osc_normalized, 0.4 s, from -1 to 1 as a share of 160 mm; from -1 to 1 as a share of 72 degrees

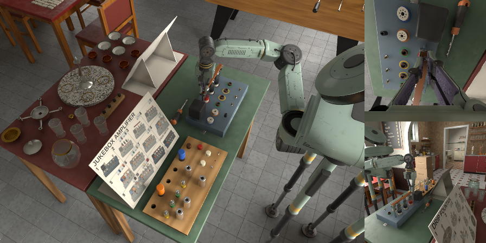R 684 -143 161, 0 0 -100, 98 18 0, 7. Base. Camera 303 780 1189, 29 -53 -79, -89 -46 -2

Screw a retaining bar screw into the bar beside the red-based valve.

[-0.029, 0.007, 0.000, -0.001, -0.001, -0.613, 0.92, 0.000, 0.000, 0.000]
